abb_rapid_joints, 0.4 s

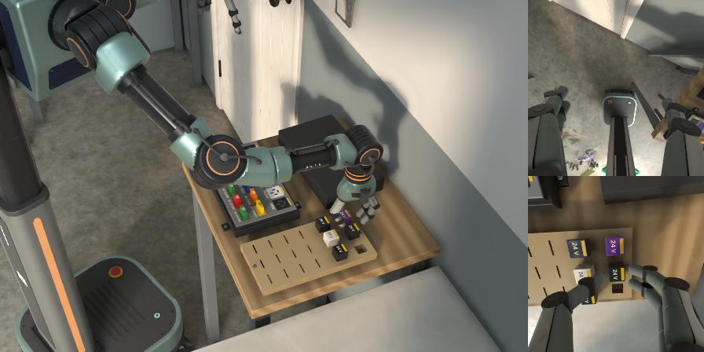R joints 10 53 65 52 -83 1, 429 -622 54, 3 0 -100, 93 -36 2, 34, tips 0 -26 145, 12 26 147, -12 25 147. L joints 48 -20 62 -14 -111 100, 617 69 196, 0 0 -100, 0 -100 0, 126, tips 0 75 145, 12 -74 147, -12 -74 147. Torso joints 856. Base. Camera -439 -1237 1243, 48 51 -71, 73 -68 1
T_ROB_R: MoveAbsJ [10.1,52.6,65.0,52.2,-83.1,1.1], vmax, fine, tool0;
T_ROB_R: g_MoveTo 34.3;
T_ROB_R: Set_thumb [0.0,-26.0,145.2];
T_ROB_R: Set_index [11.5,25.6,146.5];
T_ROB_R: Set_middle [-11.5,25.1,146.7];
T_ROB_L: MoveAbsJ [48.2,-19.6,61.7,-13.8,-110.9,99.8], vmax, fine, tool0;
T_ROB_L: g_MoveTo 126.1;
T_ROB_L: Set_thumb [0.0,75.1,145.4];
T_ROB_L: Set_index [11.5,-74.1,146.5];
T_ROB_L: Set_middle [-11.5,-74.1,146.5];
Set_torso [855.7];
Set_base [0.0,0.0,0.0];

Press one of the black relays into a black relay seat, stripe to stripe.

T_ROB_R: MoveAbsJ [12.8,49.1,58.3,48.3,-79.9,-2.8], vmax, fine, tool0;
T_ROB_R: g_MoveTo 34.6;
T_ROB_R: Set_thumb [0.0,-25.5,144.8];
T_ROB_R: Set_index [11.5,25.7,146.5];
T_ROB_R: Set_middle [-11.5,24.6,146.6];
T_ROB_L: MoveAbsJ [48.1,-19.6,61.8,-13.9,-111.0,99.8], vmax, fine, tool0;
Set_base [-0.2,0.0,0.0];
